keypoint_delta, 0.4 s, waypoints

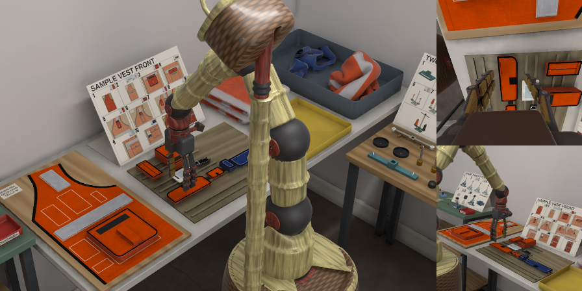R -113 1372 1743, 0 100 1, -67 -1 74, 74. Base. Camera 1450, 0 58 81, 100 -1 0

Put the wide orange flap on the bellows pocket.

R501546498499499499501500500 B500500500
